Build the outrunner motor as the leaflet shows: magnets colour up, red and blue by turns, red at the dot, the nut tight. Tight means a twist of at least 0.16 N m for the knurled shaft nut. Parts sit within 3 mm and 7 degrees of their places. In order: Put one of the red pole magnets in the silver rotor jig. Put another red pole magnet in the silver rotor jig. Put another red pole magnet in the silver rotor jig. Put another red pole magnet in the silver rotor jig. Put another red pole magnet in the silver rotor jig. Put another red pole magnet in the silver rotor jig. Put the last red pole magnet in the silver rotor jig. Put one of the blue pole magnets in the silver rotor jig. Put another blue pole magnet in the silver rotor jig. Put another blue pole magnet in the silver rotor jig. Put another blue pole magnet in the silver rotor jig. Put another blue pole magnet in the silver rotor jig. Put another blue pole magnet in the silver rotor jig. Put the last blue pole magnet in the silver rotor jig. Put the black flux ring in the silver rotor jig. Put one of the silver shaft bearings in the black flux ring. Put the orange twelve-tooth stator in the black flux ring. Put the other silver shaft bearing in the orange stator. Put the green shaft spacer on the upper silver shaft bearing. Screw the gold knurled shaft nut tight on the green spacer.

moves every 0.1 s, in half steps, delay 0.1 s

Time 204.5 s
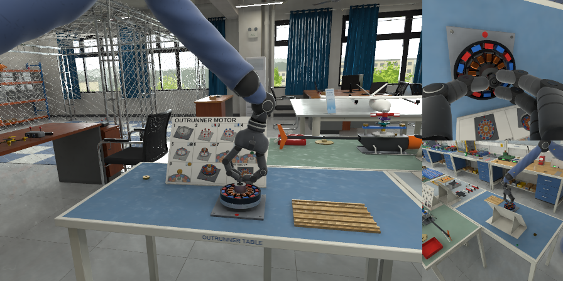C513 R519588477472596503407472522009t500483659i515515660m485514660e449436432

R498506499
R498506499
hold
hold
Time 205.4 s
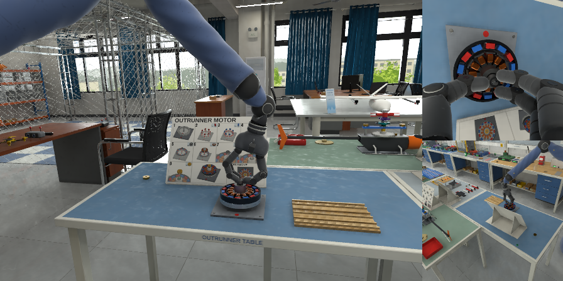C513 R519590477472596503407472522010t500483658i515515661m485514660e450437432

R498496499t500495500i500505499m500505500
Rt500496500m500505500
Ri500503500
hold
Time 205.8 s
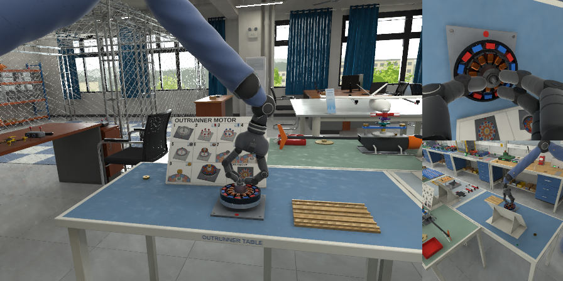C513 R519590477472596503407472522019t500478658i515520660m485519660e450437432

R498490499
R498478499
R494464501500500497500
R488450503
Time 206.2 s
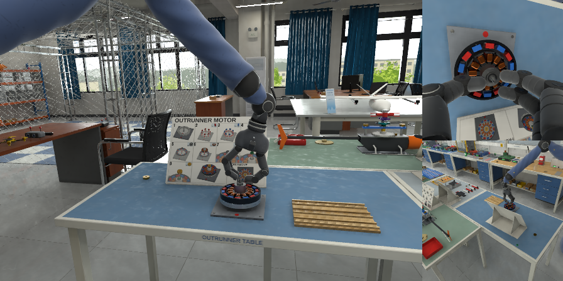C513 R519587477472596503407472522020t500478658i515521660m485521660e449436432

R469452515499500494500
R444472529498500489500
R419490542499500484500e465454527
R406496550499500482500e463454530
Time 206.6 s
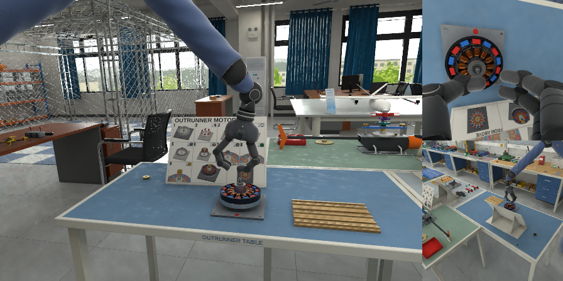C513 R511580482478598502405479523021t500478658i515521660m485521660e443426432

R400496551497500483500e464458528
R398496551499500484500
R397496549499500487500
R397496549498500489500
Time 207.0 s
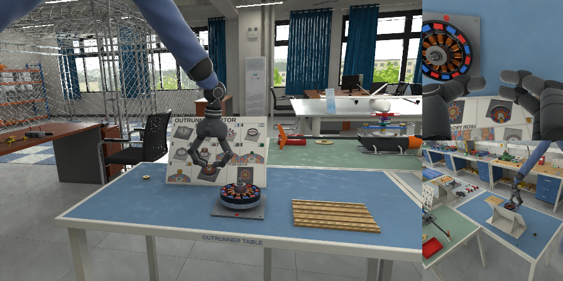C513 R493580492490599501403490523021t500478658i515521660m485521660e434414437

R397496549499500492500
R400496548499500492500
R400498548499500494500e482494531
R398498547500500497500e484498533
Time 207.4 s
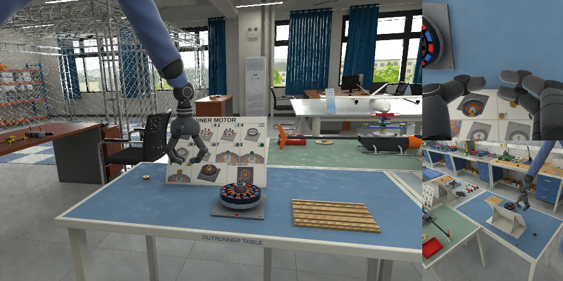C513 R469580504499600500403499523021t500478658i515521660m485521660e427407441

R399496550501500498500e487502531
R402496549e493506530
R402496552e495510534
R405498554
